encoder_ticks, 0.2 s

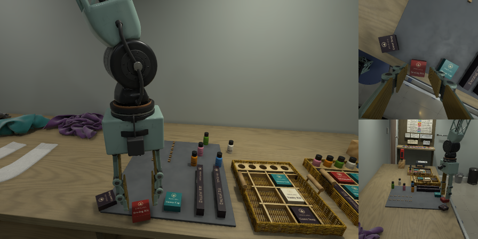R joints 54 28 132 1 19 -75, 351 -440 69, 0 0 -100, 34 -94 0, 61. Torso joints 59. Base. Camera 7 -571 442, 92 9 -39, 10 -99 2
2663,2372,3555,2058,2267,1197,61,59,0,0,2048

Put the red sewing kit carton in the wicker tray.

2662,2390,3559,2060,2245,1195,61,59,0,0,2048
